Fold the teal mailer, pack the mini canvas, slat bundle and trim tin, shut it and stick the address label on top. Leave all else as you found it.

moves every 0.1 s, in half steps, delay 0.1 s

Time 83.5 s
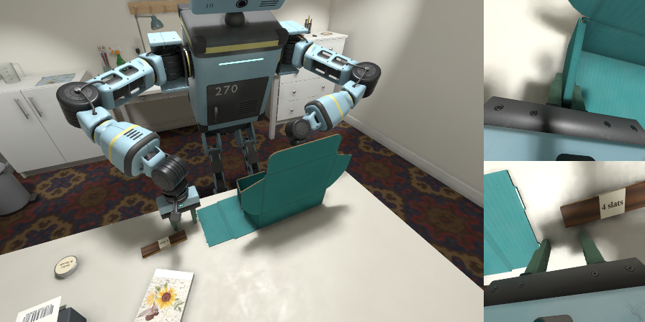C538 R449645359500600499409499457050e388558393 L555642395523586453409501458009e605567455

R504508512499504502500
R511508515
R519508518
R519508516
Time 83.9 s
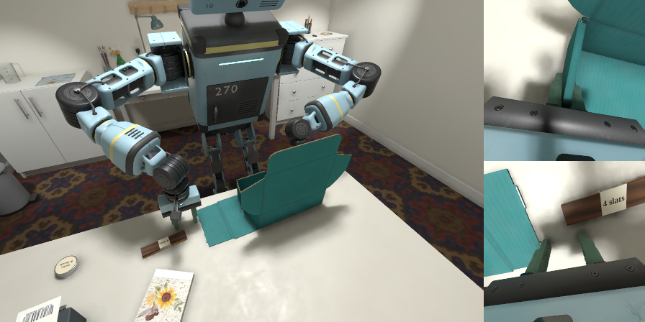C538 R450644360499600499409499460049e388558393 L555642395523586454409501458009e605567455

R515504510
R515498510503500499500
R515490510504498495500
R518480509507498488500
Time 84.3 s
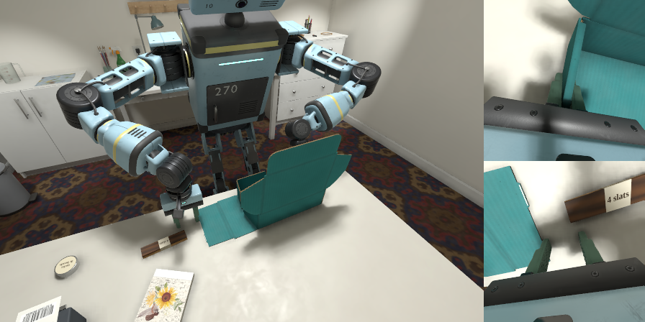C538 R450644361498600499408498460048e389558393 L555642395523586453409502458009e605567456

R520472508509498482500
R523470511512500475500
R527472513514500469500
R535478516516500463500
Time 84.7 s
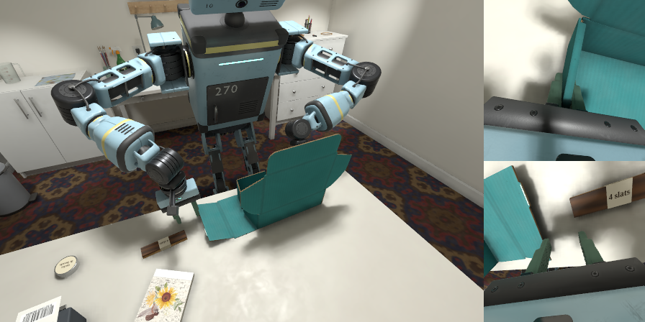C538 R452638362511599505409512460048e385557395 L555642395523586453409502458009e605567456

R547484518518502460500
R560496511520504460500
R569510499520504465500e524524488
R576518493515504474500
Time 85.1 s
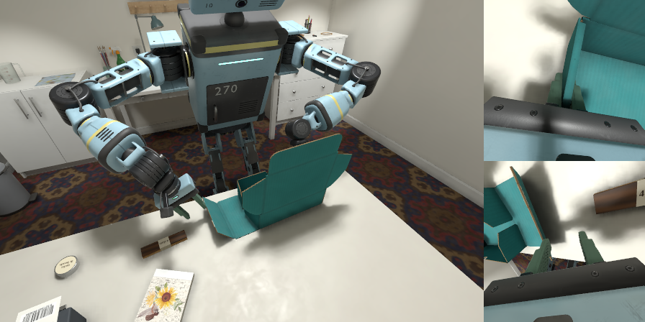C538 R460634364539590517417543465049e380560398 L556642395524586454410502457010e605567456

R575528490508504484500
R569532495502502501500
R556512498494502510500
R549512506487500523500 L497530503494506498504
